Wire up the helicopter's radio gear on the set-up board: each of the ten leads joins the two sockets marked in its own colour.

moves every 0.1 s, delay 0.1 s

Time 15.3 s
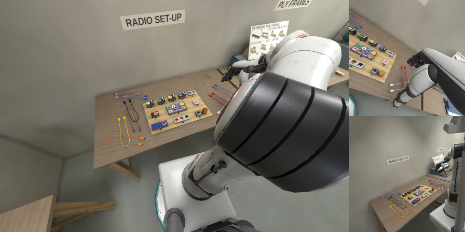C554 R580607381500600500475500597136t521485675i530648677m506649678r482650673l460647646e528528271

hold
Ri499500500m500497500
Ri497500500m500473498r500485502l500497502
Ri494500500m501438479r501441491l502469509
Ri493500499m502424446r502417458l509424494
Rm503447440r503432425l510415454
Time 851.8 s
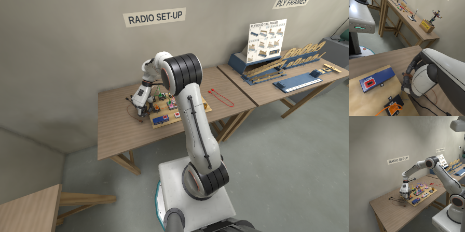C554 R456659377508599490433498426000t525553655i526583656m509564589r486561580l469559572e509549328

R519501516496525496500
R516508515497523496500
R513516513498521496500
R509519509499514498500
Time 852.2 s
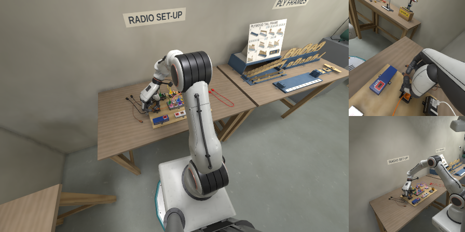C554 R463661383509598481412499452000t525553655i526583656m509564589r486561580l469559572e513549329

R505517506500507499500
R502510503
hold
hold
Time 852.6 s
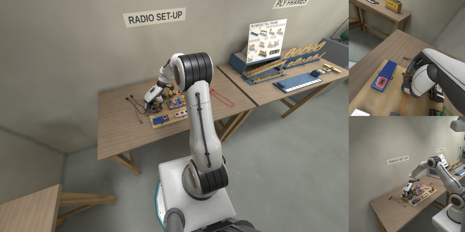C554 R465668386508597478406500466000t525553655i526583656m509564589r486561580l469559572e515552332

hold
R501504499
R502509499t501507496i501493497
R502510499i501494497
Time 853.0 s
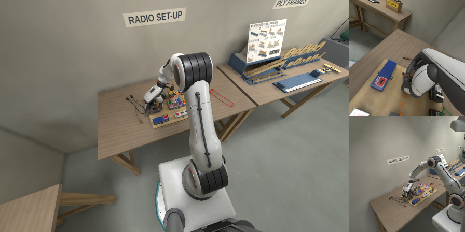C554 R465669386508597479406500465000t525553655i526583656m509564589r486561580l469559572e514552332

R501508499t501506497i501494498
R500506500
R500505501
R500505502
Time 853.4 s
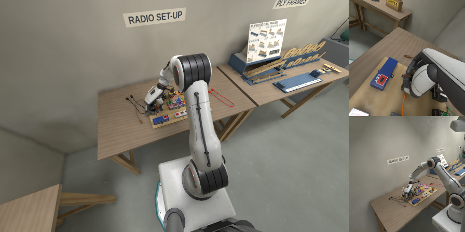C554 R465672386508597479406500465000t525553654i526582656m509564589r486561579l469559572e514553334

R500505502
R500506502
R500507501
R500507500
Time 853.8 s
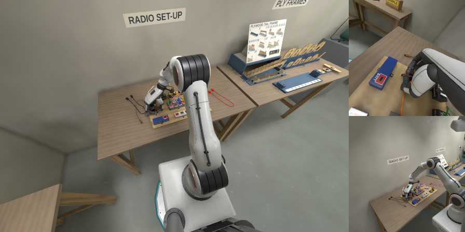C554 R465673387508598479406501465000t527553654i526582656m509564589r486561579l469559572e514554335

R501507500
R501507500
hold
hold
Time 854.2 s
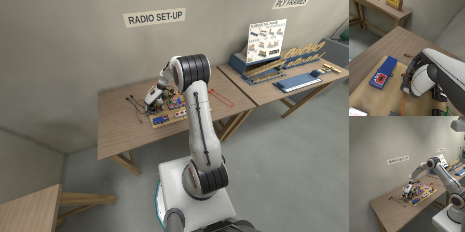C554 R465674387508598480406501465000t527553653i526583656m509564589r486561579l469559572e514554335

R501505499t498505499i501495499m500500501r500500501l500500501
R501504499t497501500i500498500m500498507r500497504l501499502
R501504500t498498501i500501500m499501510r500498508l501498506
R500504500t497496501m499499513r500497512l501498507
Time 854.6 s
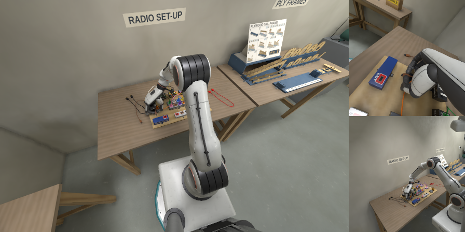C554 R465673387509598480406501465000t527552654i526583656m509563595r486558583l469558575e514554335

R500505500i499501500m500499510r500499511l500498505
R500505500r500499509l500500502
R500505500t496496502i499500501r500500506l500500502
Ri500500501l501500502
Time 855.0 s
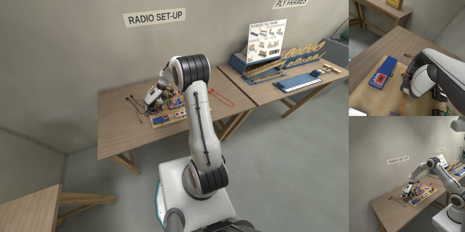C554 R465674387509598480406501465001t527551653i525584656m509562605r486557595l469557581e513554335

Rt495496503l501500502
R501505500r500500499l501500502
Rt494496503r500500497
Rl500499502
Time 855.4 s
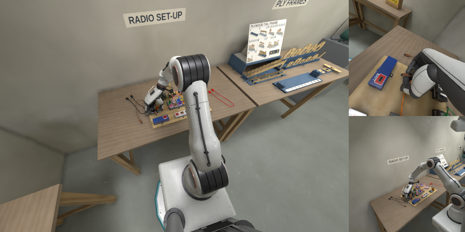C554 R465674387509598480406502465002t526550654i525585657m509562605r486557596l470557583e513554335

Rt494496503
Rt493495503
hold
Ri500499499
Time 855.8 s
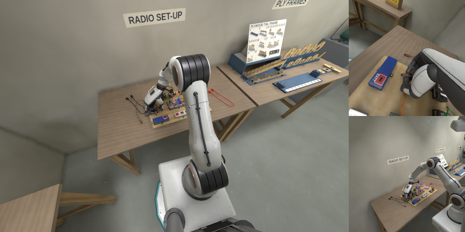C554 R465674387509598480406502466002t526550654i525585657m509562605r486557594l470556584e513554335

R501504501499503500500t493495503
R501503500500506498500
R502503500500507497500t493495503
R502504501500507497500t494495502
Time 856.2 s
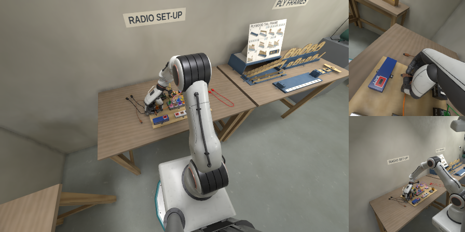C554 R465674387512597480404506473002t523550655i525584656m509562605r486557594l469556584e514552332

hold
R502503500r499500499
R502503501499501501500t497495501
hold
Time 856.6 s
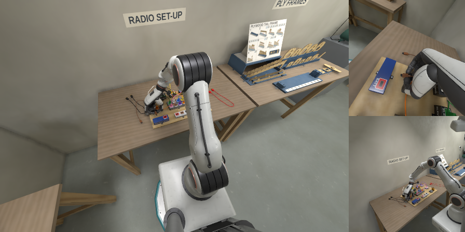C554 R465674386513597480403508477003t522549655i525584656m509562605r485557594l469556584e514551332

Rt498496501
hold
Rt499497501
Ri499500501
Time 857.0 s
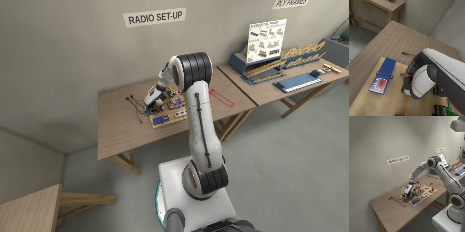C554 R465674386513597480403508477004t522547655i525584656m509562605r485557594l469556584e514551332

Rt500498501r501501500
Rt500499501
hold
R502501500
R502501498t500500501i500499500
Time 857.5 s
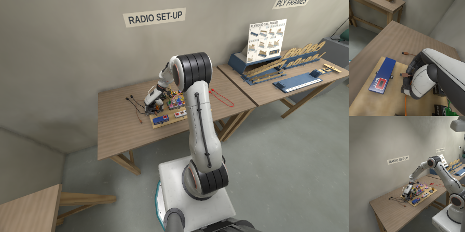C554 R465675386512597480403508477004t523547655i525584657m509562605r486558594l469556585e514551332

R502501497r500499500
R502501498i500499499r499499500
Rt501500500
Rt501501500
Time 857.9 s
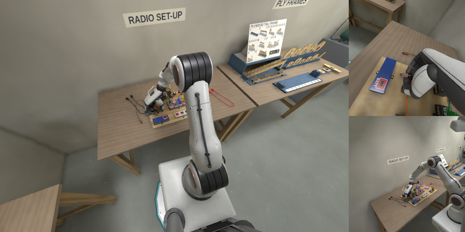C554 R465675386512597480403507477004t523548655i525584657m509562605r486557594l469556585e514551332

Rr500500501
Rt501501500
hold
Rt501501499
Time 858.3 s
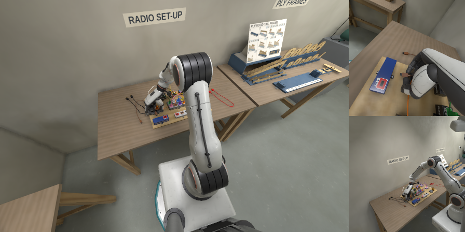C554 R465675386512597479403507477003t524548655i525584657m509562605r486557594l469556585e514551332

hold
hold
Rt500502499i500499499
Rt500504498i501497498m500500498r500500497l501500498
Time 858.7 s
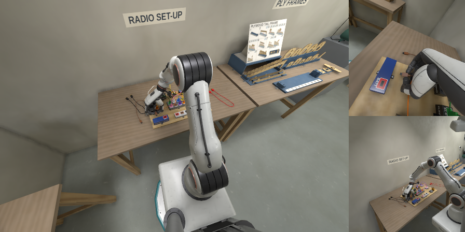C554 R465675386512597479403507477003t525549655i525584657m509562605r486557594l469556585e514551332

Ri501496498m500499495r500500496l501501496
R501499500t500504499r500500496
R501499502t500504499i500496499m500500495r500500496l501501496
R500499502m500500495r500500496l501501497
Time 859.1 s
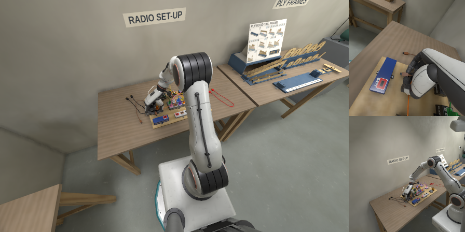C554 R465675386512597479403507477001t524550654i526583656m509561600r486557590l470557581e514551332

R500499502t500502499i500498499r500501496l501501497
Rm500500496r500501496l500501497
Rt500503499i501497499m500501497r500501496l500501497
Rt500504499i501496499m500501497r500501496l500501497
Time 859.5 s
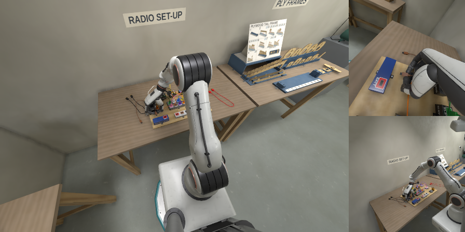C554 R465675386512597479403507477001t525550654i526583656m509562595r486558585l470558577e514552332

R500499501t500505498m500501497r500501497l500501497
Ri500495498m500501497r500501497
Rt500506498m500501497r499501497l500500498
Rt500509496i501492496r499502499l501500500
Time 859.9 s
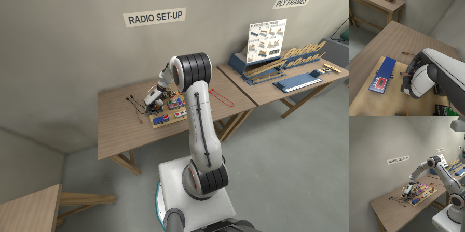C554 R465675386512597479403507477002t525550654i526582656m509563592r486559581l469559573e514552332

R501500500t501516493i503486493m500500501r500501501l501499501
Rt502523488i504480488m500500501r500501501l501500501
R501498499i504480489m500500499r500501499
R501493499t502519490i502483491l500501499
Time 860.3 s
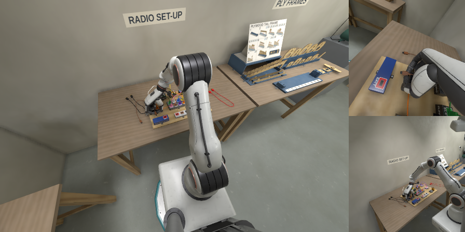C554 R465675386512597479403507477000t526555652i528577653m509564592r486560582l469559574e514552332

R501487497t502516492m500500498
R502482495t502517492i502485493r500500498l500500499
R502480495502499501500t501513494i501488495m500501498r500501498l500500499
R502479497503499501500t499498503i498502504m499498515r500496514l501496512
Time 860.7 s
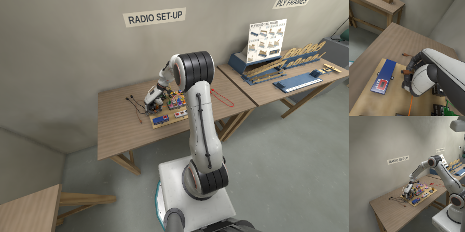C554 R466670385512597480403507477000t525560652i528574653m509564590r486561580l469559573e515548328

R505477497503500501500t500502502i500499503
R508475496503501501500i500498501
R510476495503502501500t500505499i500495499
R511479495502502500500t500502499i500498499
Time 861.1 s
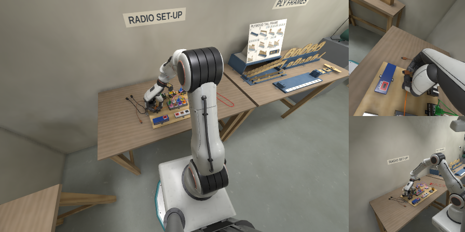C554 R468660384510598485403507478000t524558656i526576657m509561604r486557594l469555585e518541320

R509485496501501500500t502509495i502491495m500500498r500500497l501500498
R506490497t503515491i503485491m500500496r500500496l501500496
R504494498500500500500t504522487i504480487m500500495r500500496
Rm500500495r500500496l501501496
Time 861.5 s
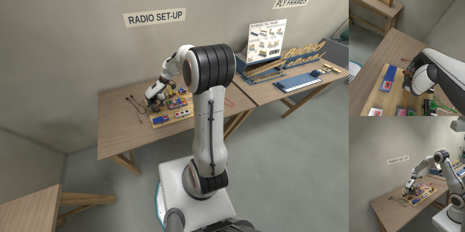C554 R471654383509599487402507480000t524559655i528574657m509561601r486557591l470556582e520539316

Rt503519489i502482489m500500496r500500496l501501496
Ri503483489m501500496r500501496
Ri503483490m500500496r500501496l500501497 B499501500
Rm500501496r500501496l500501497 B492508500
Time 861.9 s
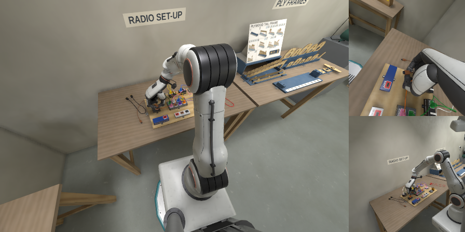C554 R471654383509599487402507480000t523560655i527574656m509561596r486557586l470557577e520539316

Rm500501497r500501497 B482518500
Rt504518490m500501498r499502498l500501498 B474526500
Rm500501499 B474526500
Ri503484490r499502499 B482518500
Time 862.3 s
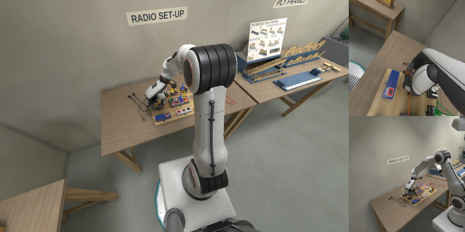C554 R471654383509599487402506480000t523560655i527574656m509563592r486559582l469558574e519539314

hold
hold
Rt504518489i503483489
hold
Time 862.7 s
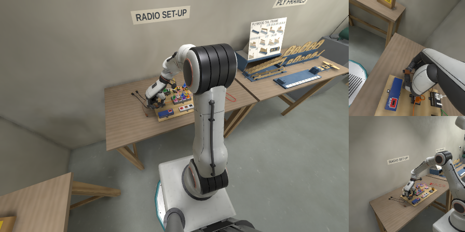C554 R471654383510599487402507480000t523560655i527574656m509563592r485560582l469559574e520539316

Rt504519489
Rt504520488i503481488
Rm500500499r500501499
Ri503482488
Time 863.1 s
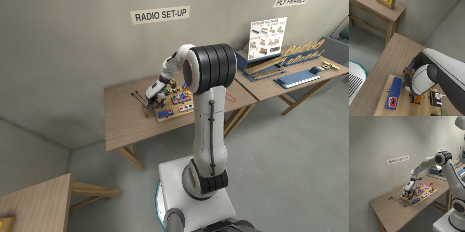C554 R471654383510599487402507480000t523560655i528574656m509563592r485560582l469559574e520539316

Rt504519489i503482489
Rt504520488
R504499500501500500500
R515498503503500501500
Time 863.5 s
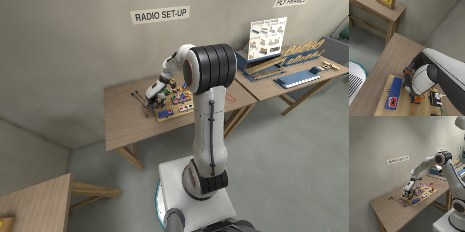C554 R471654383510599487402507480000t523560655i527574656m509563591r486561581l469559574e520539316

R526498506507501502500t505519489
R533498507513501504500
R533498506518501505500
R530498505519502505500
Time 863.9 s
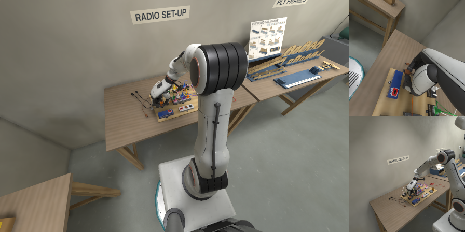C554 R480654386506600498402505481000t523560655i527574656m509563591r486561581l469559574e525536311

R525499503518502505500
R522499503517501505500
R521500502516501504500
R519501502516501504500
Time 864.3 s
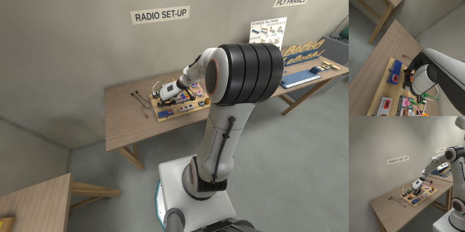C554 R492653390497596528401501485000t523560655i527574656m509563591r486561581l469559574e531531297

R518501502515501504500
R517501503514501504500
R517502503514501504500
R517503503514501503500t505523486i505479486
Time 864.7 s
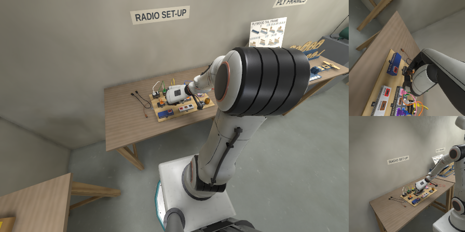C554 R500653393491587549401497487000t523560655i527574656m509563591r486561581l469559574e533530292

R518504503514501503500m500501499r500500499l500501499
R519505504515501504500r500501498
R520506505516501504500
R521508506516502504500m500500499
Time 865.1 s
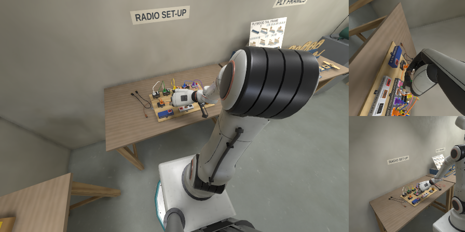C554 R507654396487575565401494488000t523560655i527574656m509564590r486561580l469559573e535530292

R522511507515502504500
R522514508513501503500
R520514508510501502500
R516512507505501501500
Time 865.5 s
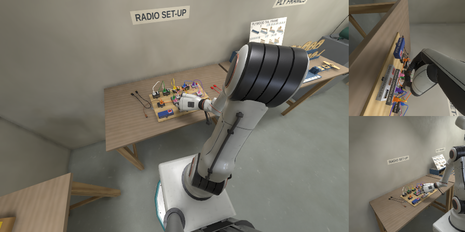C554 R516658400485558580401490488000t523560655i527574656m509564589r486561580l469560573e541533303

R511508506
R506504503
hold
R500500499500500500500
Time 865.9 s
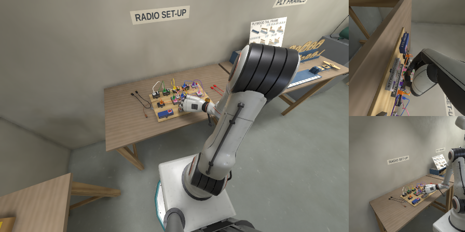C554 R521662402485554583401489489000t523560655i527574656m509564589r486561580l469560573e545536309

hold
hold
hold
hold
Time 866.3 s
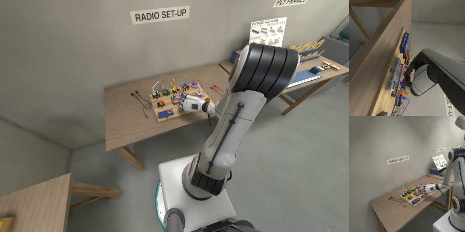C554 R522662402485554583401489489000t523560655i527574656m509564589r486561580l469560573e546536310

R499499499
R498499499
hold
hold
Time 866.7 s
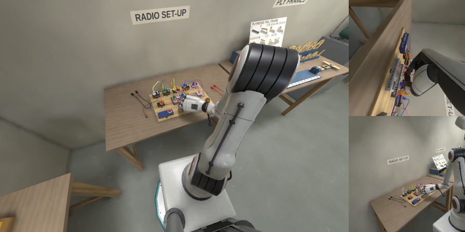C554 R521662402485554583401489489000t523560655i527574656m509564589r486561580l469560573e545536309

R496496491499499499500
R490493482497496498500
R486493474494492495500
R484497470491489493500
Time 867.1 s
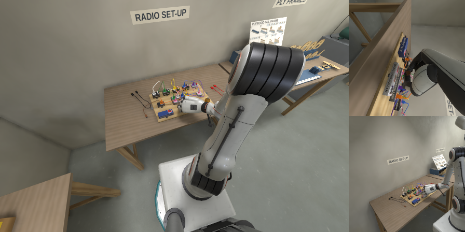C554 R517660395482558579402492483000t523560655i527574656m509564589r486561580l469560573e542533303

R485508470489487492500
R487521473489487492500
R491523480492491494500
R494518487495495497500
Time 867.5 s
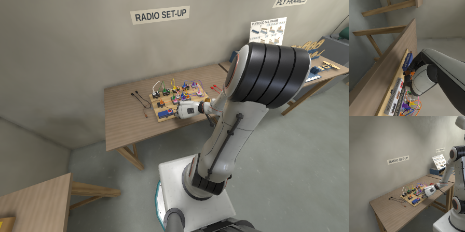C554 R511668383477570567406500467000t523560655i527574656m509564589r486561580l469560573e539532301

R497510493l501500499
hold
R500500499t505519489i504483489m500500501l501500500
Rr500500501l500499501
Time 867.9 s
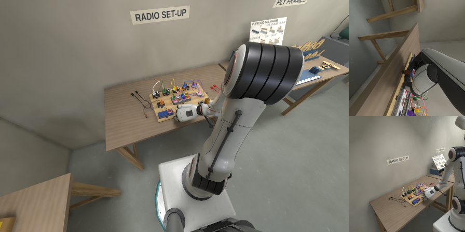C554 R510670382476572565406500465000t523560655i527574656m509564589r486561579l469560572e540533303

Ri504482489
Rt504519488
Rt503515491i503487492m500501497r499501497l500501498
Rt503510493i503491494m500501496l500501497
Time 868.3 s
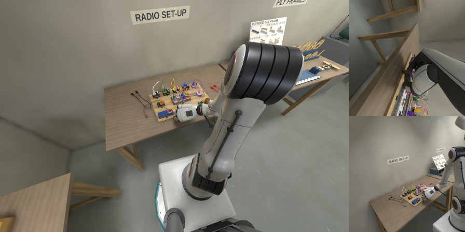C554 R510670382476572565406500465000t523560654i527574656m509564589r486561580l468559572e540533303

Rt502506495i502495496r500501497l500501497
Rt502502497i501498498m500501496r500501497l500501498
Rt500499499i498502500m500501499r500501498l500501499
Rt500499500i499502501m500499504r500499503l501499503
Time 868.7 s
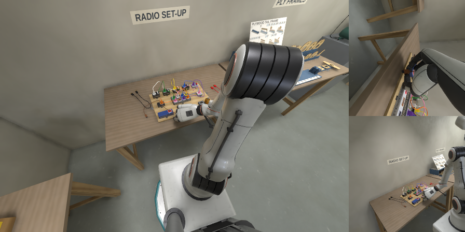C554 R510670382476572565406500465000t524558653i528575655m509566584r486562576l468560569e540533303

Rm500497508r500498506l502498505
Rt500501500i500499500m500497508r500497507l502497506
R504501500500496500500t502510495i502491495m500499506r500498505l501498505
R509502502500491500500t504518489i504483489m500500502r500499502l501500502
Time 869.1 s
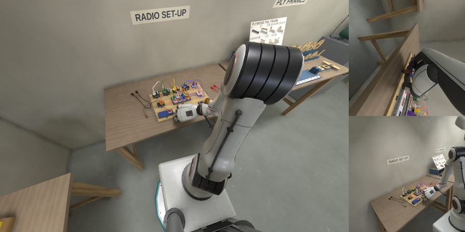C554 R510671382475572565407500464000t523557654i527576656m509562593r486559583l469558575e540533303

R513503504500489500500t503517489i503484489m500501497r500501496l500501497
R513504504500488500500t502511493i503489493r500501496l501501497
R512504503500488500500t502506496i503494496m500501496r500501496l500501497
R511504503500488500500t501501499i500499499m500501496r500501497l500501497
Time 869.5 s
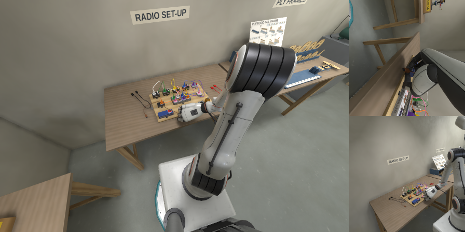C554 R515672383464572560414500449000t524560652i532574654m509563591r486560581l469558573e544536310

R508506502500492500500t499496501i495504502m500501496r500501497
R503508501t499496502i497504502m500500499r500502499l500501500
R500507499t500497501m500499504r500500503l501499503
R500505499t501505498i501495498m500498507r500499505l501498505
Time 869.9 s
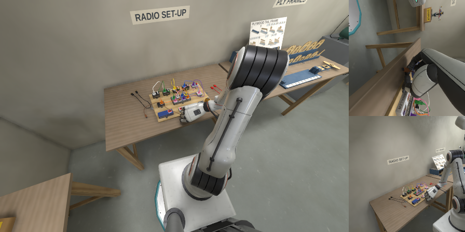C554 R517675383458572556419500441000t523556653i528578656m509564589r486561579l468559572e548540316

Rt503515493i503486492
Rt504522488i504479486m500500501r499500501l501500501
R500501499t502517491i500485491m500501496r499501496l500501497
Rt502511494i498491495
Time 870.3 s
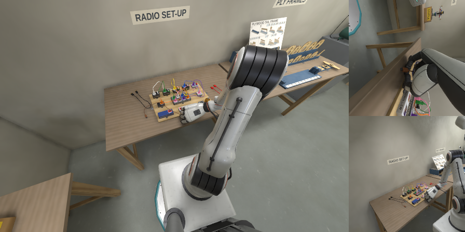C554 R517676383459572556419500441000t522560651i527574654m509563592r486560582l469558574e548541317

Rt504509496i503492496
Rt503505498i501495498m500500501r500500501l501500501
Rt501495501i496503500m500499507r500499502l501498505
Rt501486503i496513502m500499508r500497508l501497510
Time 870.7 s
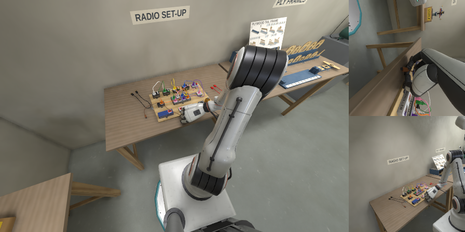C554 R517676383459572556419500441000t523559652i529575655m509563592r486560581l469558574e548541317

Rt501485503i497515502m500498512r500498507l501498507
Ri497511502m499500509
Rm499500507r500500503l501500503
Rt500499500r500500503
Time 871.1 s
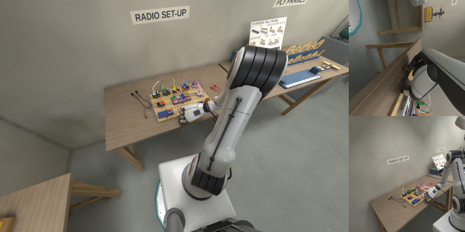C554 R517676383459572556419500441009t524545655i525589657m509562604r486558588l469556581e548541317

Rm500500501r500500503
R500498500t500501500i500499500r500500503l500500502
R500496500
R499490500r500499502
